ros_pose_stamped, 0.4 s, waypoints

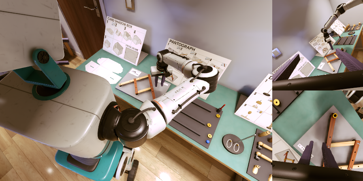R 515 -247 87, 0 0 -100, -41 91 0, 31. L 355 250 393, 49 -85 -19, -85 -42 -32, 128. Base. Camera -57 -305 835, 52 22 -82, 32 -95 -4
right_pose: {position: {x: 0.5154, y: -0.2474, z: 0.0873}, orientation: {x: 0.207, y: -0.978, z: 0.000, w: 0.002}}
right_gripper: {position: 0.0308}
left_pose: {position: {x: 0.3551, y: 0.2505, z: 0.3927}, orientation: {x: 0.595, y: -0.489, z: 0.597, w: 0.224}}
left_gripper: {position: 0.1280}
base: {forward: 0.0000, left: 0.0000, turn_left: 0.000}

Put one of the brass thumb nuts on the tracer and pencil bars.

right_pose: {position: {x: 0.4346, y: -0.3743, z: 0.0831}, orientation: {x: 0.187, y: -0.982, z: -0.002, w: 0.005}}
left_pose: {position: {x: 0.3552, y: 0.2506, z: 0.3926}, orientation: {x: 0.596, y: -0.488, z: 0.597, w: 0.223}}
